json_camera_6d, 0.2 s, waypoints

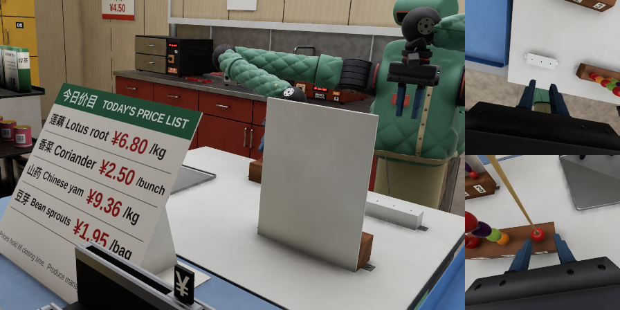R 118 -17 1442, -43 82 -37, -83 -20 52, 45. L 437 -106 1115, -5 96 28, -78 -21 59, 28. Base. Camera 476, 5 -96 -28
{"right": {"position": [0.118, -0.017, 1.442], "rotation": [-0.355, -0.532, -0.769, -0.830, -0.200, 0.521], "gripper": 0.045}, "left": {"position": [0.437, -0.106, 1.115], "rotation": [-0.625, 0.186, -0.758, -0.779, -0.215, 0.590], "gripper": 0.028}, "base": [0.000, 0.000, 0.000]}

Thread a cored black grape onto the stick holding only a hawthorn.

{"right": {"position": [0.088, -0.040, 1.461], "rotation": [-0.359, -0.533, -0.766, -0.826, -0.201, 0.527], "gripper": 0.045}, "left": {"position": [0.437, -0.106, 1.116], "rotation": [-0.626, 0.186, -0.757, -0.778, -0.210, 0.592], "gripper": 0.028}, "base": [0.000, 0.000, 0.001]}
